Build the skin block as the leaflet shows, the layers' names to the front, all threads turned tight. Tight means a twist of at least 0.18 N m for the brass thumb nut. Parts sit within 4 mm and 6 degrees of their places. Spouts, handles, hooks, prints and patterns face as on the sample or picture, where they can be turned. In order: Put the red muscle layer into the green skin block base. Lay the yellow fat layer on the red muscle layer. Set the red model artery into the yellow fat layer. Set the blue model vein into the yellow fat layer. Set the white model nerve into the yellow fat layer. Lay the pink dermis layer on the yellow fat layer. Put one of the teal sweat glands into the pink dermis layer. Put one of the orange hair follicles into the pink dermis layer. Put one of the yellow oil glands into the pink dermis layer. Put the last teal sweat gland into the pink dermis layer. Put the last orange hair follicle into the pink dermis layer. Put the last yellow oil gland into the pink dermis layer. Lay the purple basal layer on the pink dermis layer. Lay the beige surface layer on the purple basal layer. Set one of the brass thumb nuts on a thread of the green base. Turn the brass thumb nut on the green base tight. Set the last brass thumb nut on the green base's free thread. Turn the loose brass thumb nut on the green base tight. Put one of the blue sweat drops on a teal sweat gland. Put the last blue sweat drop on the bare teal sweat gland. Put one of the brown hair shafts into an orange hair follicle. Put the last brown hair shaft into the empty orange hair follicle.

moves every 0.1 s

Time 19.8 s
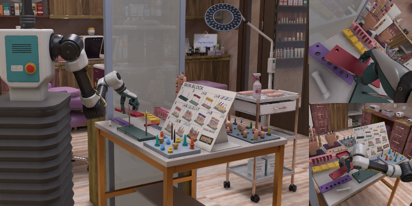C511 R464626839502600502581498559051t515515624i523581625m506581625r490542556l478542550e426605749

hold
hold
B500500497
B503501486
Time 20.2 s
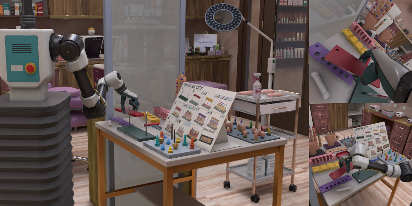C511 R465626839502600501581498558051t515515624i523581625m506581625r490542556l478542550e426605750

B506503468
B509505450
B510507440
B511507436
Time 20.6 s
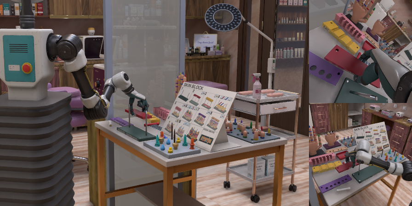C511 R479626826502600501589498546051t515515624i523581625m506581625r490542556l478542550e428605744

B511506441
B509505452
B506503469
hold
